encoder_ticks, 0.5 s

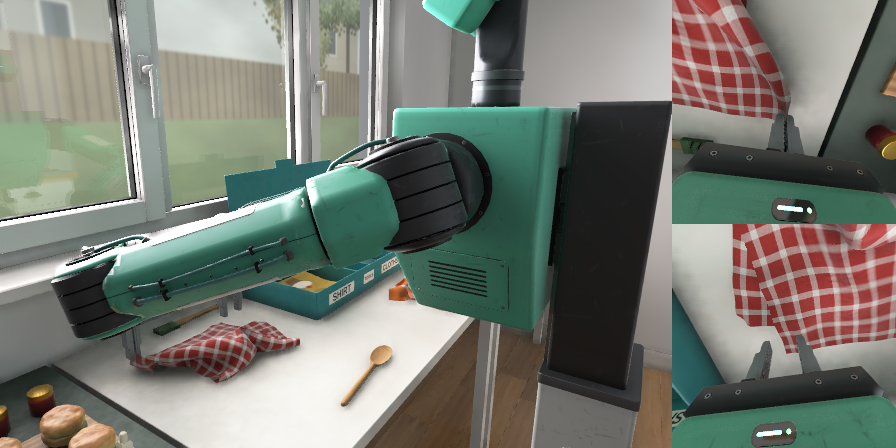R joints 76 8 -95 62 81 -78 56, 681 -1 55, -1 -1 -100, 0 100 -1, 37. L joints 68 33 -81 68 74 -80 35, 706 255 43, 0 0 -100, 1 100 0, 2. Torso joints 688. Base. Camera -148 732 543, 55 -80 -24, -82 -57 0
2913,2140,967,2753,2966,1163,2681,37,2824,2421,1124,2826,2893,1137,2446,2,688,0,0,2048

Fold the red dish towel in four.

2909,2117,971,2705,2968,1164,2656,37,2825,2419,1124,2825,2893,1136,2446,1,688,0,0,2048
